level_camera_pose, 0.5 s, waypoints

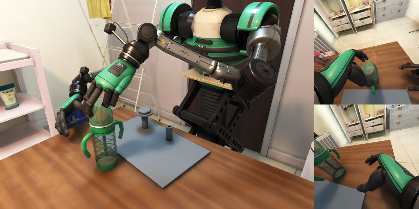R -277 399 675, 54 62 -57, -73 0 -69, 82, tips 15 -2 124, 24 95 126, 6 96 125, -10 40 66, -21 39 60. L -158 255 550, -35 92 18, 47 0 88, 73, tips 15 -2 125, 24 -90 126, 6 -91 125, -10 -39 64, -21 -39 59. Base. Camera 461, 0 42 91, 100 1 0
R431600419554562443427500431082t500500500i500500500m500500500r500500500l500500500 L461564387465592518547500588073t500500500i500500500m500500500r500500500l500500500 B500500500

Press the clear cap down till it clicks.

Rt500499500m500500501 L465556393490599506559501581073i500501500m500501500r500499501
